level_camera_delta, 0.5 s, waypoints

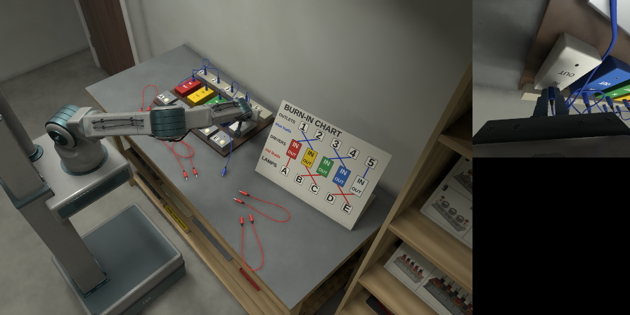R 46 1098 1183, 18 75 63, -96 1 26, 11. Base. Camera 1164, -1 75 66, 100 1 0

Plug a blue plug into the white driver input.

R500499499499500501489 B500500500
